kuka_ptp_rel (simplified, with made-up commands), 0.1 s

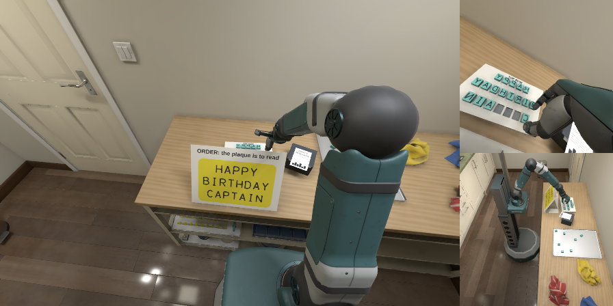R joints -6 23 116 13 20, 565 81 116, -16 19 -97, 97 -17 -19, 18, tips 15 24 124, 15 69 126, 7 43 71. Torso joints 620. Base. Camera 16 181 747, 63 7 -77, 12 -99 0

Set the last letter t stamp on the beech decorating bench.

PTP_REL {A1 3.80, A2 -0.92, A3 0.82, A4 -0.08, A5 1.55}
GRIP(17.7)
